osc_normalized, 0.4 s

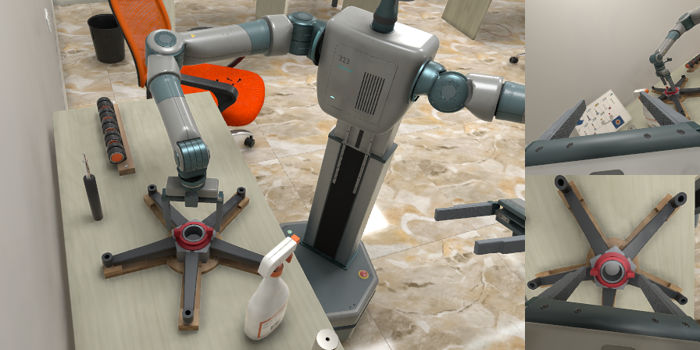R 644 -184 112, -1 0 -100, -58 82 0, 123. L 564 407 464, 68 -73 -7, -69 -60 -41, 128. Base. Camera 1264 358 1092, -64 -35 -68, -56 82 9

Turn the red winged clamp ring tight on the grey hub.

[0.000, -0.002, 0.005, -0.001, 0.001, 0.024, -0.93, -0.004, -0.005, 0.003, 0.000, 0.000, 0.000, -1.00, 0.000, 0.000, 0.000]
